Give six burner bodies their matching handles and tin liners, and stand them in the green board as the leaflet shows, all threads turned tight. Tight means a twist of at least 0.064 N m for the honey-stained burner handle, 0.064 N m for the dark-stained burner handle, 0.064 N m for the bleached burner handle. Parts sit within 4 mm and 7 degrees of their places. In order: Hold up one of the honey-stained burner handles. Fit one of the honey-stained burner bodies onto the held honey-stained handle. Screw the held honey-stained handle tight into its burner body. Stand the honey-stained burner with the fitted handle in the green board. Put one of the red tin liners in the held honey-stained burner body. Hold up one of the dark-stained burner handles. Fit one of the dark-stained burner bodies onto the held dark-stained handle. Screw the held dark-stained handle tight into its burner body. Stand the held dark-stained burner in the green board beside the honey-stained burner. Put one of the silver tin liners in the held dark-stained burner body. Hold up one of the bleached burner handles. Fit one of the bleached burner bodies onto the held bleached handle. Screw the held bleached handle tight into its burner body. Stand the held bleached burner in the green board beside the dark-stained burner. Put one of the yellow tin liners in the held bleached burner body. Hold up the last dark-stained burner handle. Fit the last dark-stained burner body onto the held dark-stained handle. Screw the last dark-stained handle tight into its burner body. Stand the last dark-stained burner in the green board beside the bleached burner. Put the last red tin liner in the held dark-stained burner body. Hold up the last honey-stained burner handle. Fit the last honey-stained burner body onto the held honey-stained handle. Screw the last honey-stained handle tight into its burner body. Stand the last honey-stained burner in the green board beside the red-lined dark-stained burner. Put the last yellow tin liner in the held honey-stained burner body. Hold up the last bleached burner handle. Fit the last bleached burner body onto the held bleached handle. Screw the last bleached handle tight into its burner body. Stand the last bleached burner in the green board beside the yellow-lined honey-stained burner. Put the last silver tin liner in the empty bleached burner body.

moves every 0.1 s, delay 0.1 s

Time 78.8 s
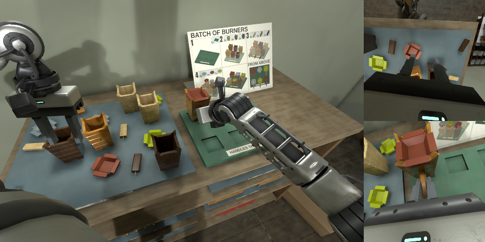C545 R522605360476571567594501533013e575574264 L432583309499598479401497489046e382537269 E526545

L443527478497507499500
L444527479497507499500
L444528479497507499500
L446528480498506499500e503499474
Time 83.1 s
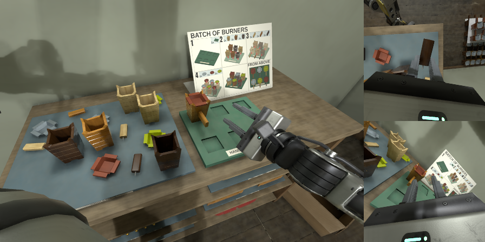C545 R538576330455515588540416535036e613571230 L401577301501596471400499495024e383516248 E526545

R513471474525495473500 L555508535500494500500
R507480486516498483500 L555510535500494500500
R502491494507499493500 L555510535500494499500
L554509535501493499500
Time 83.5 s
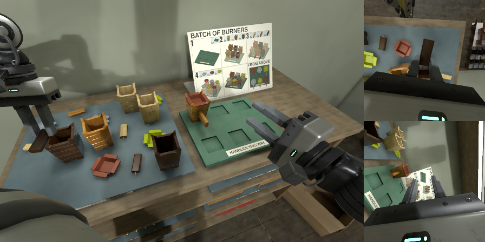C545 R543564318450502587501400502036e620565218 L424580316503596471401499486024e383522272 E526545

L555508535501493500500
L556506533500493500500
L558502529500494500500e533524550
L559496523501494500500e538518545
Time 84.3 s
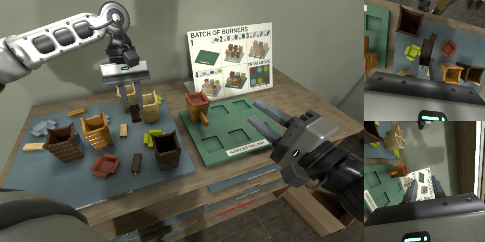C545 R543563318450501586500400501036e620565218 L474579338508596472405499468024e410541314 E526545

L558472497500494500500e543486524
L558471496500494500500e544477521
L558471497500494500500e546477518
L558472497500495499500e549479513
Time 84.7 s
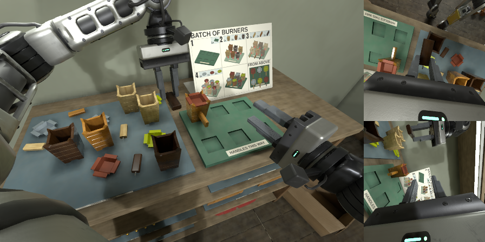C545 R543563318450501586500400501036e620565218 L502566337511596473409499459024e435533327 E526545

L559474495500495499500e551475509
L557482493501495499500e549479505
L552494490501496500500e543488501
R500500500 L540509489500497500500
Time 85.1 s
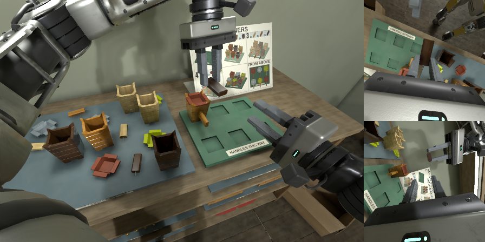C545 R543563318450501586500400501036e620565218 L524557335513596474412499453024e451526329 E526545

L523519490500498499500
L509520492
L502511496
hold
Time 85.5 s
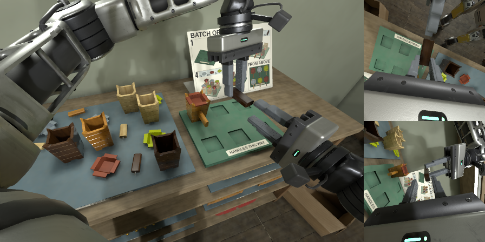C545 R543563318450501586500400501036e621565218 L535562331514596474413499450024e460527329 E526545

hold
hold
R496499508501500500492
R491498516502500500500
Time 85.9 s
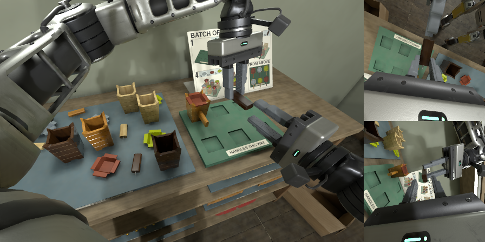C545 R543563319450500586500400500034e620565219 L536563331514596475413500450024e459528329 E526545

R489499520
R489500519
R492499514
R495500509
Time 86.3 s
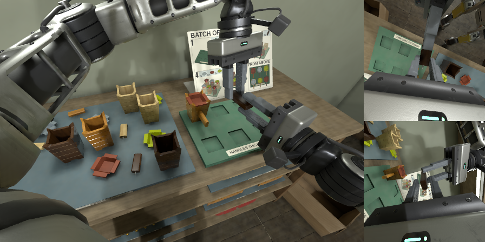C545 R539562326450499586500400499028e617567226 L536563331514596475413500450024e459528329 E526545

R498500504
R499500501
hold
R500500500500500500472
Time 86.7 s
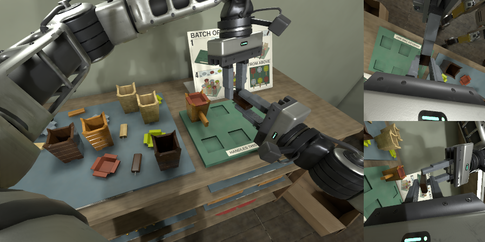C545 R538562328450499586500400499028e616567229 L536563331514596474413500450024e459528329 E526545

hold
hold
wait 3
L500500500500500500520
hold
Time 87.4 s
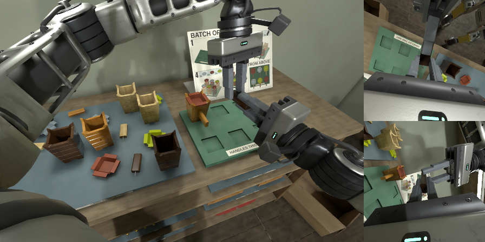C545 R538562328450499586500400499013e616567229 L536563331514596474413500450024e459528329 E526545

hold
hold
L499494501500502500500
L498482502500505499500
L492471500501512498500
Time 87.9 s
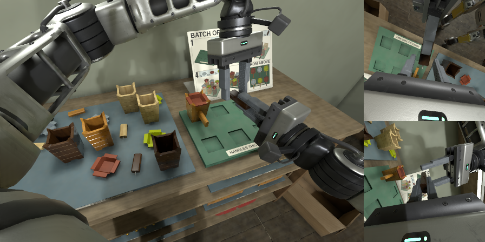C545 R538562328450499586500400499013e616567229 L535562331514596474413500451044e460527329 E526545

L481466497501522497500e491481498
R500500500505500492500 L466473493503532496540e475477497
R499500500513500478500 L452490487504541494540e460486497
R500501500519500467500 L447510485505546494540e454497496
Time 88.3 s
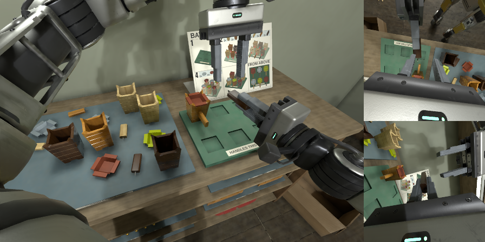C545 R538562328450499586495400496013e616567229 L527550330510596473402505480046e455520328 E526545

R500501500521501464500 L451528487507548494517e456508495
R501501500521501464500 L458541489508549495500
R500500499520500464500 L464549491509549496500
R500500500520500464500 L469552493511547496500
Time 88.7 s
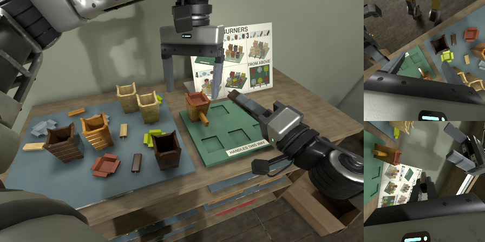C545 R538562328450499587443425466013e619558232 L505562324500598480418511556094e433525326 E526545

R500501500521500464500 L472553494512545495500
R500501500521500464500 L476550495510538496500
R500501499521500464500 L482544496508527498500
R500500500516500472500 L489531497505516499500
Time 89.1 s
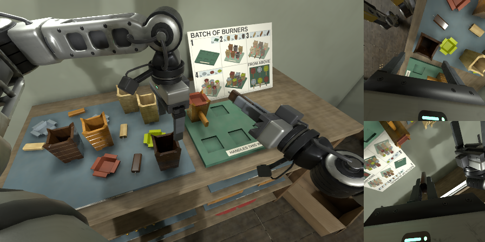C545 R538563328450499586418470452013e620553234 L495582322499600495460504592094e423533322 E526545

R500500500508500486500 L496514499
hold
hold
L500499500500500500500
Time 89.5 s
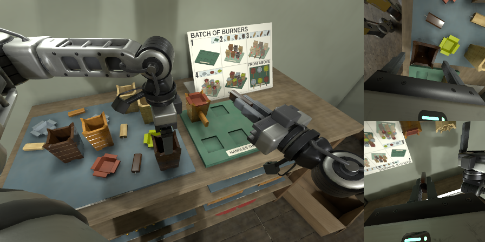C545 R538563328450499586414500450013e621549236 L492590321500600500474500597094e420536321 E526545

L500507500
L501520499e499505500
L501529499e500509500
L501531499e501511500
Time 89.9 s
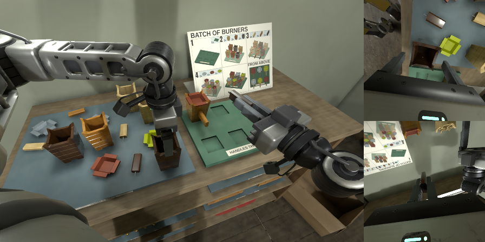C545 R538563328450499586414500450013e621549236 L492594321500600500474500597094e420537321 E526545

L500526499e501508500
L500518500
L500510500
L500504500
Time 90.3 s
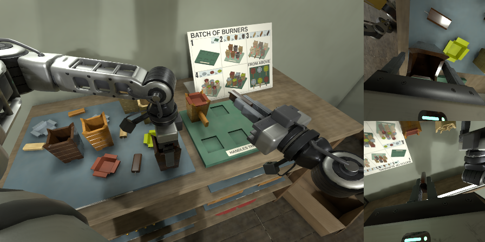C545 R538563328450499586414500450013e621549236 L492605320500600500474500597094e421541321 E526545

L500501500
hold
L500500500500500500460
L500500500500500500460
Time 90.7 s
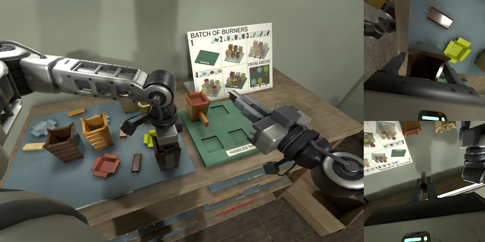C545 R538563328450499586414500450013e621549236 L492606320500600500474500597094e421541321 E526545

L500500500500500500460
L500500500500500500490
L500500500500500500490
L500500500500500500490
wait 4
L501482502500505500500
L504463504500512500500
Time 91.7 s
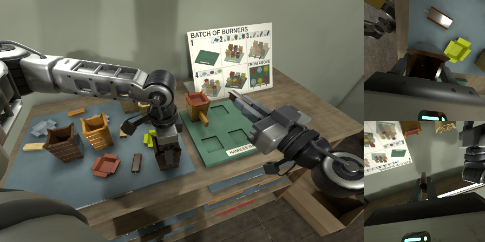C545 R538563328450499586414500450013e621549236 L492606320500600500474500597071e421541321 E526545

L513452512500522500500
L522450521500532500500
L531452529500540500500
L536457533500544500500
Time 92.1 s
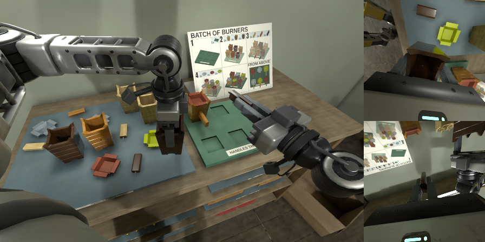C545 R538563328450499586414500450013e621549236 L499585327500600500512500599071e429532325 E526545

L538461536501544500500
L539464537501543500500
L538466534501539499500
L535470528501532499500
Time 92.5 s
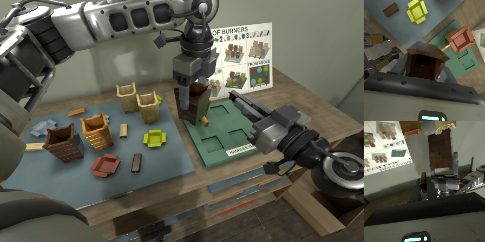C545 R538563328450500586414500450013e621549236 L515569342500600500569501572071e448526329 E526545

L529478513501521500500
L522488499501512500500
L512495495
hold
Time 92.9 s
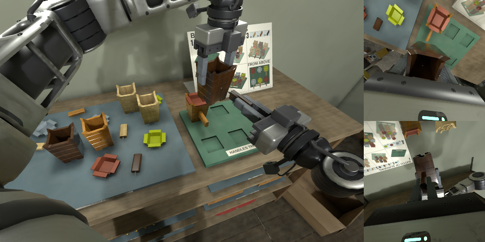C545 R538563328450499586414500450013e620549236 L526561347500600500586500551071e458523329 E526545

L500500500500500500500
hold
R500500500
R498499503500500499500
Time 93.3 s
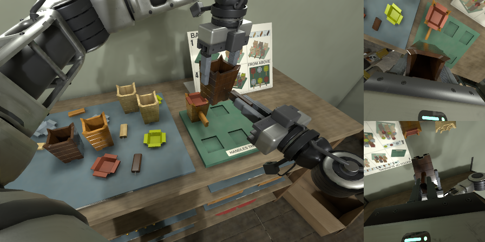C545 R538563328450499586414500450013e621549236 L527560346500600500586500550071e459522329 E526545

R496497506499500498500
R496497507
R497499506
R497500505
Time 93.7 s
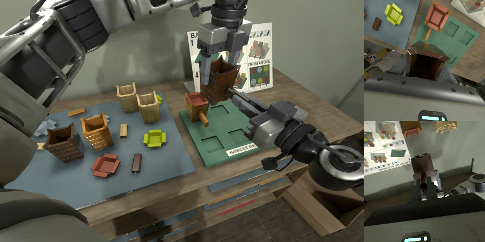C545 R537562330450501586414501450013e620547238 L527560346500600500586500550071e459522329 E526545

R497500504 L500500500
hold
R499500501498500503500
R500500501488500520500
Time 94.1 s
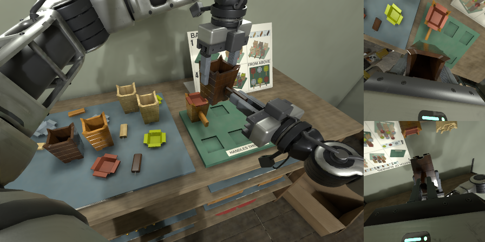C545 R536562331450501586414500450013e619547240 L527560346500600500586500550071e459522329 E526545

R500500501477500539500
R500500501472501549500
R499500500470501551500
R499499500470501550500
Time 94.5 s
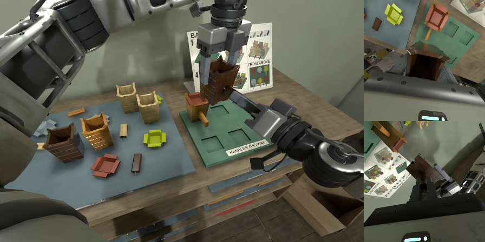C545 R536562331449501586437431464013e617558236 L527560346500600500586500550071e459522329 E526545

R499499501471501550500
R499500501471501550500
R499499501471501550500
R499499500471501550500
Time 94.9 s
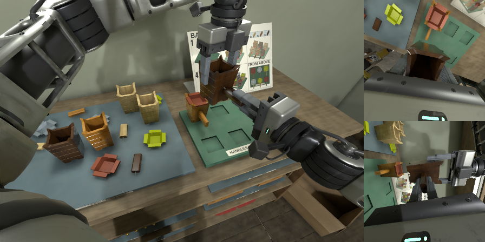C545 R536562331450501586503400503013e614568233 L527560346500600500587500550071e459522329 E526545

R499499500470501551500e491518495
R499499501470500551500
R499499501471500550500
R498499501471501550500
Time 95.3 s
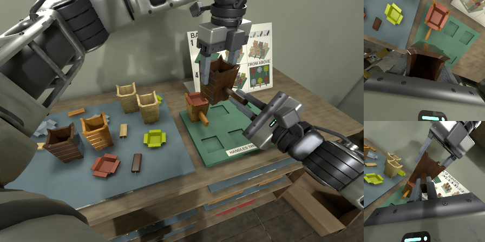C545 R536562331449501586568438541013e610576230 L527560346500600500586500550071e459522329 E526545

R498498501471501550500
R499498501471501550500
R499498501471501550500
R499499501471501550500
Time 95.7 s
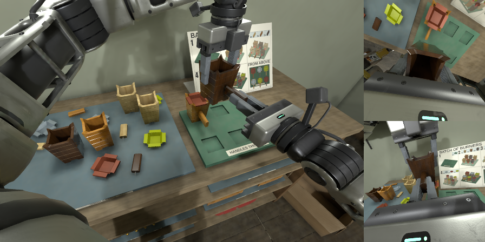C545 R536562331450501586585519549013e602586228 L527560346501600500586500550071e459522329 E526545

R499499501471501550500
R499499501471501551500
R499499501471501551500e467521497
R500499501471500550500
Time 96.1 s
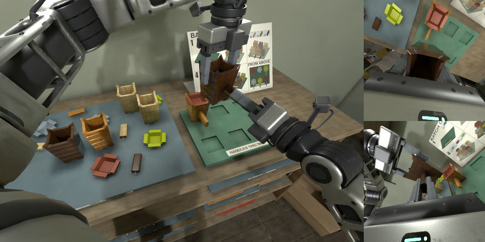C545 R536562331450501586551581528013e592593226 L527560346500600500586500551071e459522329 E526545

R500499502471500550500
R499499502471501550500
R499499501471501550500
R499499501471501551500
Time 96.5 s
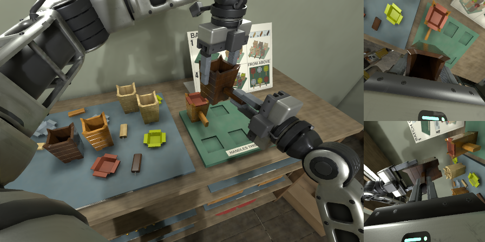C545 R536562331449502586472594482013e572602225 L527560346500600501586499551071e459522329 E526545

R500499501473501547500
R499499501483501530500
hold
hold
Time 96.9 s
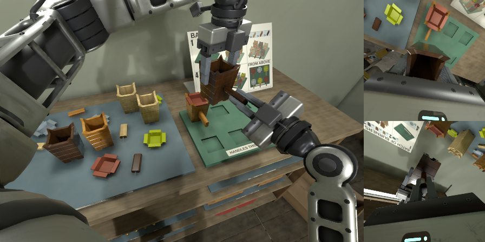C545 R536562331450501586435565461013e560604226 L527560346500600501586500551071e459522329 E526545

hold
R500499501501500500521
hold
hold
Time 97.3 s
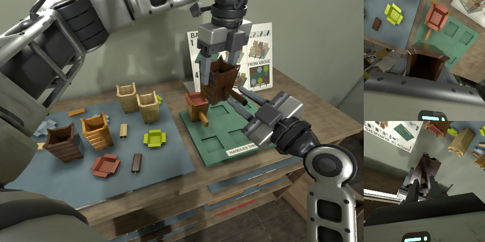C545 R536562331450501586434565461034e560604226 L527560346500600501586500550071e459522329 E526545

R499500500
R499500500507500488500
R499500500518500468500
R500500500527499453500
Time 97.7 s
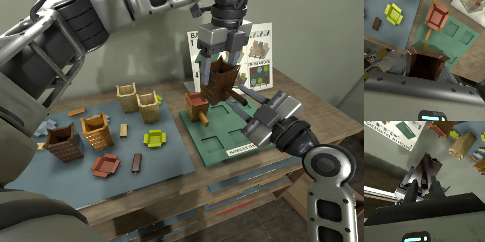C545 R535562332450501587450581470034e565604225 L527561346500600500586500550071e459522329 E526545

R500500500530499448500
R500501500531499448500
R500500499531499448500
R500501499530499448500
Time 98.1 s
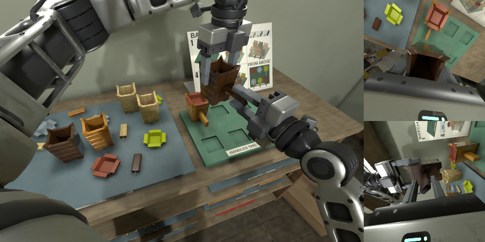C545 R535562332450501586514599508034e579600225 L527561346500600500586500550071e459522329 E526545

R500500500530499448500
R500500500531499448500
R500500500531499448500
R500501500530499448500
